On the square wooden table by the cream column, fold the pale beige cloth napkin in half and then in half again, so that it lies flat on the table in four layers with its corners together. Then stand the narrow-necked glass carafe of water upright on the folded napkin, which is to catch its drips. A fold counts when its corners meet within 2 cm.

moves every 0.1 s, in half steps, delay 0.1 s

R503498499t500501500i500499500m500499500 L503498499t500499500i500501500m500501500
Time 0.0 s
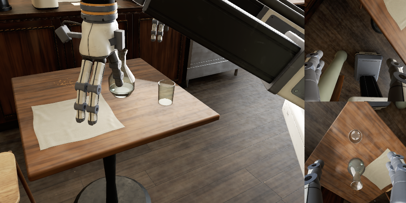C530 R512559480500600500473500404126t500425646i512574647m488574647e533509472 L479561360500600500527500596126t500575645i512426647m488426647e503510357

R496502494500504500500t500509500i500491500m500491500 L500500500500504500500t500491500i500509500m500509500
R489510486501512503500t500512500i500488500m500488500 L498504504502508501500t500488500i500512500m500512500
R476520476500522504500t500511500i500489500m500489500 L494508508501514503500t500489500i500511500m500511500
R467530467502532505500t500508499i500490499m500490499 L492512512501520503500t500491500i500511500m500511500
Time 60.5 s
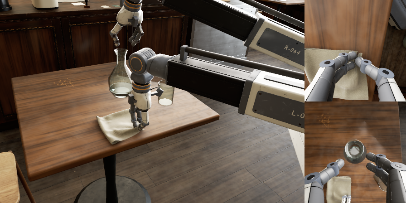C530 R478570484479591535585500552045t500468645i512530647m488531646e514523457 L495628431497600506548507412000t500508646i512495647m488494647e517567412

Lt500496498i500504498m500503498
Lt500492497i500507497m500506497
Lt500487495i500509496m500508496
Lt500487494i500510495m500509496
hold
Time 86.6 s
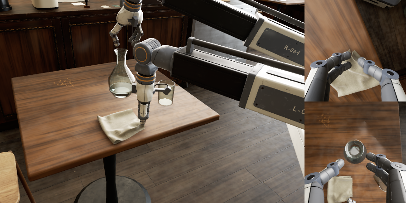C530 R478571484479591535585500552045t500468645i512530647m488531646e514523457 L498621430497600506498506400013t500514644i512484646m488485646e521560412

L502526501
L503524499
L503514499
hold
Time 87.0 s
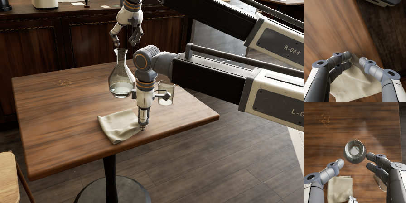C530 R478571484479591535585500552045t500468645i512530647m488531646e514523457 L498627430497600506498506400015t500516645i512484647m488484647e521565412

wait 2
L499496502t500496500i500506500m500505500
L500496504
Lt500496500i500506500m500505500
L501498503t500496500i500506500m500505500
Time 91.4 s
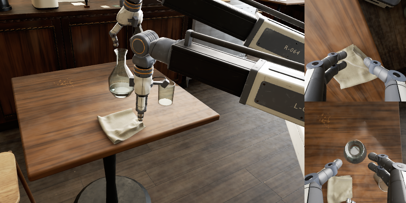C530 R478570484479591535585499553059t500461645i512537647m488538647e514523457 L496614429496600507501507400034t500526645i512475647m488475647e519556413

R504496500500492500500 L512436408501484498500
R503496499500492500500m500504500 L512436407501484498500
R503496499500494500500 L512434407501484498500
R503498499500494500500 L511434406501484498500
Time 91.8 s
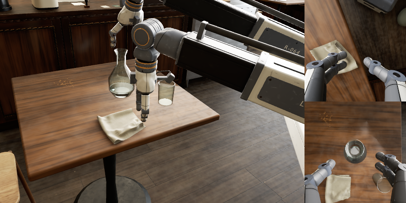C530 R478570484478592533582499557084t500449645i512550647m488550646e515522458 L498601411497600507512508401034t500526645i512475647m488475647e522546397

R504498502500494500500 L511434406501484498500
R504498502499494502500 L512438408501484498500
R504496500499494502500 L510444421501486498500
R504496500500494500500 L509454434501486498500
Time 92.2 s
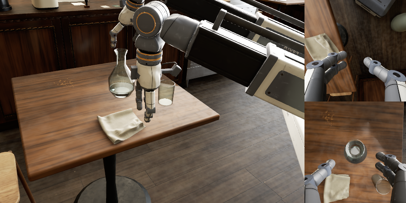C530 R478571485476592532580500560084t500449645i512550647m488550647e516523459 L500589392497600508523509403034t500526645i512475647m488475647e524536380

L507464451
R502496501500496500500 L506472463498496499500
L505484480
hold
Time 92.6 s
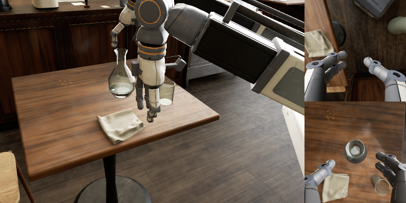C530 R478570484475592532578500563084t500449645i512550647m488550647e517523459 L501582383497600509528509404034t500526645i512475647m488475647e526530371

R503498499
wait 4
L502496501
hold
hold
hold
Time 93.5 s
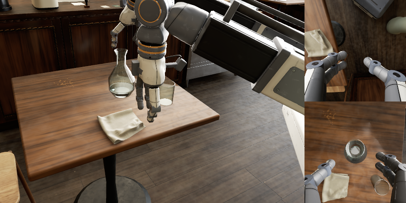C530 R478570485475592531578500563084t500449645i512550647m488550647e517523459 L501582382497600508528508404034t500526645i512475647m488475647e526529370

R495516506t500510500i500492500m500492500
R490536513t500514500i500488500m500488500
R486554520i500488500m500488500
R485558522t500506500i500488500m500488500
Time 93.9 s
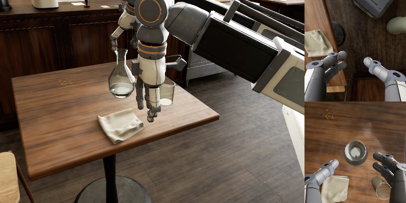C530 R477576486475592531578500563067t500459645i512542647m488543647e516526461 L501582382497600508528508404034t500526645i512475647m488475647e526529370

R484558519t500509500i500488500m500488500
R486550516t500511500i500488500m500488500
R491540514t500511500i500488500m500488500
R495528511t500512500i500488500m500488500
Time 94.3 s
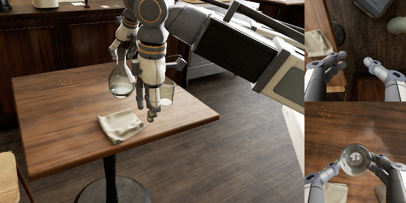C530 R473588490475592531578500563043t500469645i512529647m488529647e513536464 L501582382497600508528508404034t500526645i512475647m488475647e526529370

R497514505t500502500i500498500m500498500
Rt500510497i500493498m500493498
Rt500518493i500487495m500486495
R502498501t500524490i500483493m500480493
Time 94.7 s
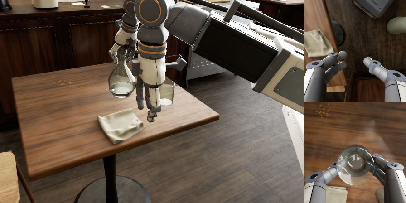C530 R473590491475592531578500563031t500475645i512522646m488525647e512539465 L501582382497600508528508404034t500526645i512475647m488475647e526529370

Rt500522491i500484494
Rt500523491i500484495m500480494
Rt500521493i500486496m500482495
Rt500516495i500490497m500486496
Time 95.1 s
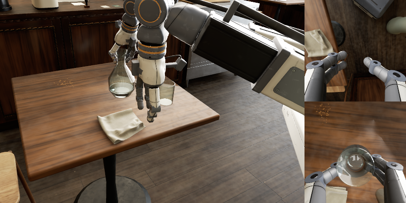C530 R473591491475592531578500563029t500476645i512521646m488524646e512540465 L501582382497600508528508404034t500526645i512475647m488475647e526529370

hold
hold
hold
R503486499
R503474499
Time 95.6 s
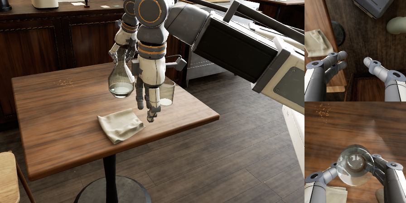C530 R473590491475592531578500563030t500476645i512521646m488524646e512539465 L501582382497600508528508404034t500526645i512475647m488475647e526529370

R502456496t500518494i500488497m500485496
R502444490t500520493i500487496m500483495
R504440469t500522491i500485495m500481494
R506448445t500523491i500483494m500479493
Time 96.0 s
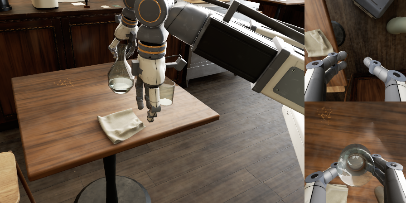C530 R473584491475592531578500563029t500476645i512521646m488524647e512534465 L501582382497600508528508404034t500526645i512475647m488475647e526529370

R507466424
R506484415
R506492410
R506494410
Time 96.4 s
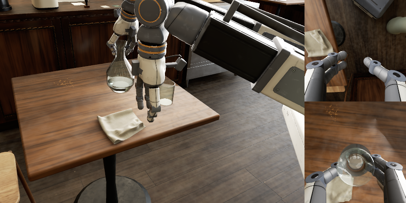C530 R473578477475592531578500563029t500476645i512521646m488524647e513529453 L501582382497600508528508404034t500526645i512475647m488475647e526529370

R508494411 L503498499
R509494409
R509494409
R508496411
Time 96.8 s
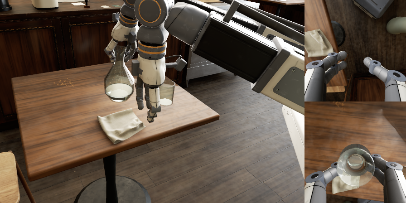C530 R475578459475591532578500563029t500476645i512521646m488524647e514529438 L501582382497600508528508404034t500526645i512475647m488475647e526529370

R507500419
R507506428
R506518445
R505528465
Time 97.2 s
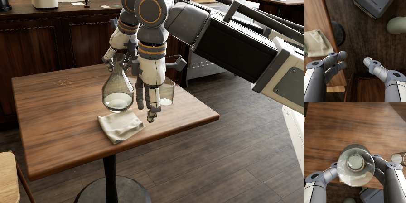C530 R476579442475591532578500563029t500476645i512521646m488524647e516530423 L501582382497600508528508404034t500526645i512475647m488475647e526529370

R503528484
R503522493
R503510497
R503500499
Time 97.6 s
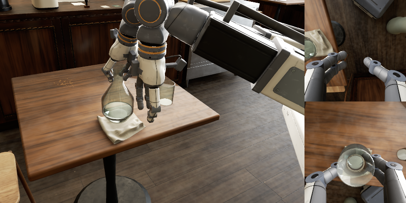C530 R476586437475592531578500563029t500476645i512521646m488524647e516536419 L501582382497600508528508404034t500526645i512475647m488475647e526529370

hold
hold
R502494501
R503498499
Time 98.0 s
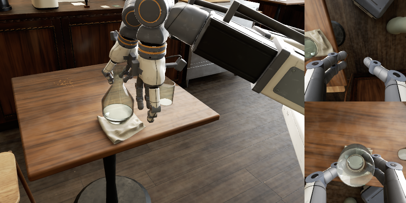C530 R476587437475592531578500563029t500476645i512521646m488524647e516537419 L501582382497600508528508404034t500526645i512475647m488475647e526529370

R503502499
R503502499
R503502499
R503502499
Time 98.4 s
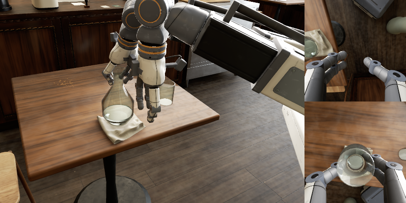C530 R476588437475592531578500563029t500476645i512521646m488524647e516538419 L501582382497600508528508404034t500526645i512475647m488475647e526529370

R503502499
R503502499
R503502499
R503502499
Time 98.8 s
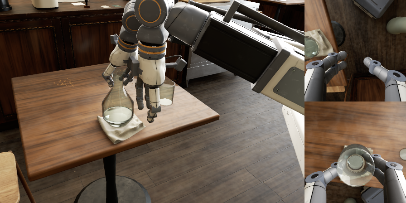C530 R476590437475592531578500563029t500476645i512521646m488524647e516539419 L501582382497600508528508404034t500526645i512475647m488475647e526529370

R503494499
hold
hold
hold
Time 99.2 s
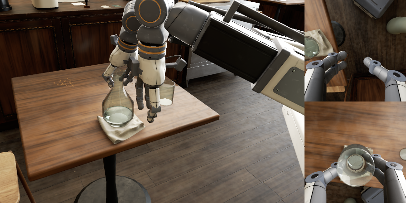C530 R476590437475592531578500563029t500476645i512521646m488524647e516539419 L501582382497600508528508404034t500526645i512475647m488475647e526529370

hold
hold
Rt500519493i500487496m500483494
R502500501t500507498i500495499m500493498
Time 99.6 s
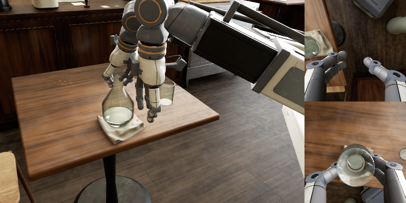C530 R476590437475592531578500563029t500476645i512521646m488524647e516539419 L501582382498600508528508404034t500526645i512475647m488475647e526529370

Rt500499500i500501500m500501500
R503498499t500498500i500502500m500502500
Rt500497500i500503500m500503500
R503496499t500497500i500504500m500504500
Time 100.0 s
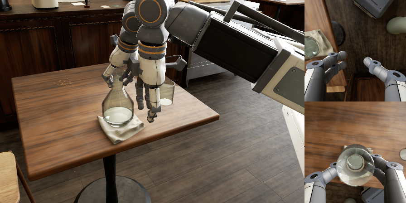C530 R476590437475592531578500563033t500474645i512523647m488525647e516539419 L501582382497600508528508404034t500526645i512475647m488475647e526529370

Rt500488500i500514500m500510500
R502494501t500480500i500522500m500518500
R502494501t500475500i500526500m500524500
R503492499t500477500i500524500m500524500
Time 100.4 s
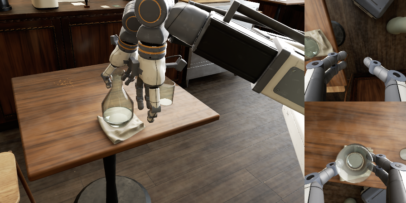C530 R476590437475592531578500563054t500463645i512534647m488534647e516539419 L501582382497600508528508404034t500526645i512475647m488475647e526529370

R506484496
R510472489t500493500
R514454484
R518438480
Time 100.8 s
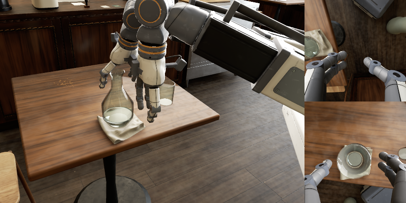C530 R477587436475592531578500563099t500441646i512557647m488557647e517537419 L501582382497600508528508404034t500526645i512475647m488475647e526529370

R526426477
R536422475
R551432480
R565446488
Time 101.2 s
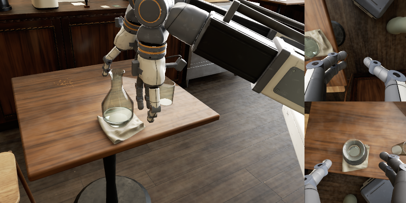C530 R482573432475592531578500563100t500441646i512558647m488558647e521525415 L501582382498600508528508404034t500526645i512475647m488475647e526529370

R568460496
R561470497
R547478498
R534484498
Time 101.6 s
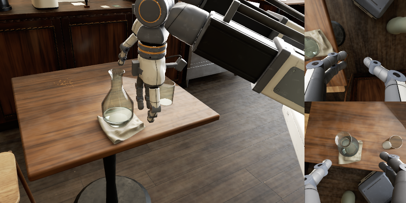C530 R494565430474591531578500563100t500441646i512558647m488558647e533519414 L501582382497600508528508404034t500526645i512475647m488475647e526529370

R518490499
hold
R503498499
R503498499
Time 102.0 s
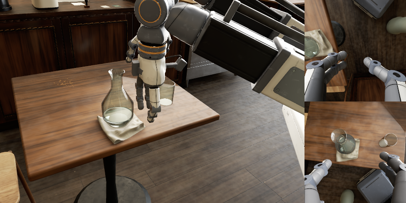C530 R499563430475592531578500563100t500441646i512558647m488558647e537517413 L501582382497600508528508404034t500526645i512475647m488475647e526529370

hold
hold
hold
hold
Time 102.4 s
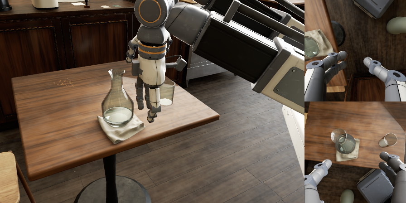C530 R499563430475592531578500563100t500441646i512558647m488558647e537517413 L501582382497600508528508404034t500526645i512475647m488475647e526529370

hold
hold
hold
hold
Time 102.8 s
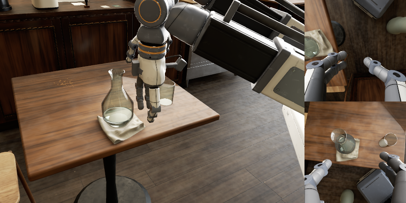C530 R499563430475592531578500563100t500441646i512558647m488558647e537517413 L501582382497600508528508404034t500526645i512475647m488475647e526529370

done
